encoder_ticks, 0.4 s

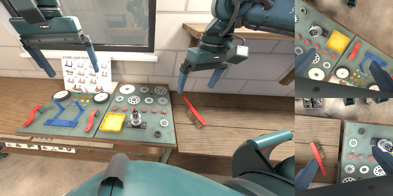R joints 138 61 -109 121 -59 98 -121, 335 -247 341, 0 0 -100, 0 100 0, 110. L joints 133 30 -105 91 -53 97 -122, 427 124 403, 0 0 -100, 0 100 0, 110. Torso joints 432. Base. Head -14 42. Camera 111 -20 536, 72 -18 -67, -24 -97 0
3615,2743,804,3429,1376,3166,668,110,3561,2389,850,3084,1442,3153,665,110,432,0,0,2048,1888,2526

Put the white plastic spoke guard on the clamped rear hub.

3617,2747,804,3431,1376,3168,668,110,3563,2388,851,3087,1443,3153,668,110,432,79,39,2001,1888,2526
